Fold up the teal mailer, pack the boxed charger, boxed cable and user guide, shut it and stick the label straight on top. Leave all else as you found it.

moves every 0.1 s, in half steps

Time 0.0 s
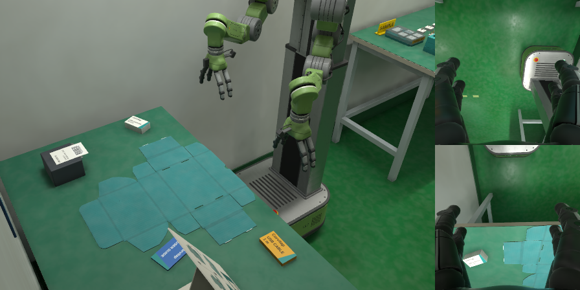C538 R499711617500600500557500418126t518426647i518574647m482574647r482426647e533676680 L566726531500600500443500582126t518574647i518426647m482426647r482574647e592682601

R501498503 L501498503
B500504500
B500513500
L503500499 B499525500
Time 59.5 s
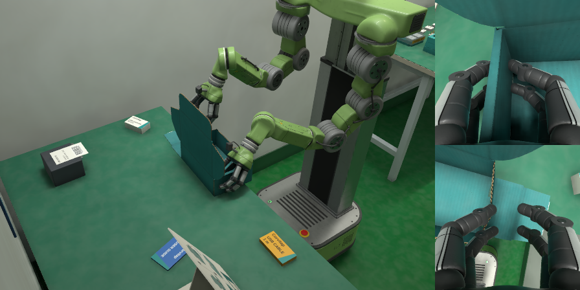C538 R483725583459588478426482565028t518478647i518522647m482522647r482478647e553711639 L506747513445564445445522581003t519506642i518488645m482492644r482512641e607736570

R496538590532458521500
R497552589533466519500
R500560588534470517500
R499558583532472516500
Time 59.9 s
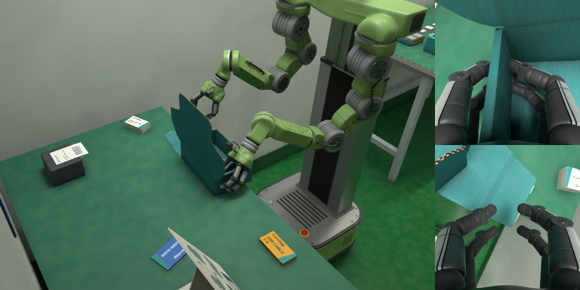C538 R483735603451586486417458537028t518478647i518522647m482522647r482478647e562721651 L506747513446564445445522581003t519506642i518488645m482492644r482512641e607736570

R498540551521484511500
hold
R498506496
hold
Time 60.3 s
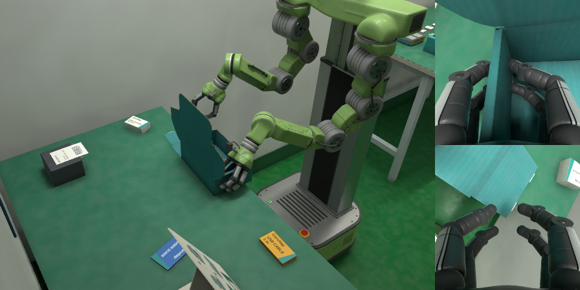C538 R483738608448585489417453531028t518478647i518522647m482522647r482478647e567725655 L506747513446564445445522581003t519506642i518488645m482492644r482512641e607736570

hold
hold
R498504492
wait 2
R497504493
hold
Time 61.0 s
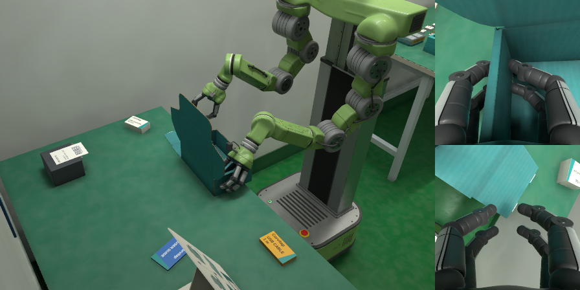C538 R483738607448585489417453531028t518478647i518522647m482522647r482478647e567724654 L506747513446564445445522581003t519506642i518488645m482492644r482512641e607736570

hold
R496532517
R495560537
R495570537494508501500
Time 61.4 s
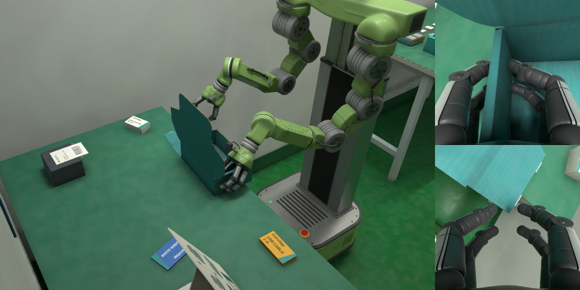C538 R483746613448585489417454532028t518478647i518522647m482522647r482478647e570727657 L506747513446564445445522581003t519506642i518488645m482492644r482512641e607736570

R492564526490518505500
R485554512486524507500
R475540498483526511500
R465522484484522518500
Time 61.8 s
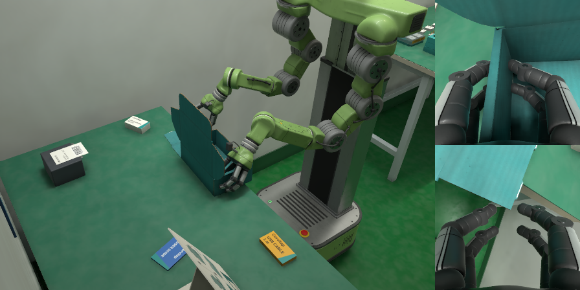C538 R479756616441580489428453551028t518478647i518522647m482522647r482478647e576731661 L506747513446564445445522581003t519506642i518488645m482492644r482512641e607736570

R461502475486514522500
R468466472481502511500
R475432472475490498500
R479420467472484489500
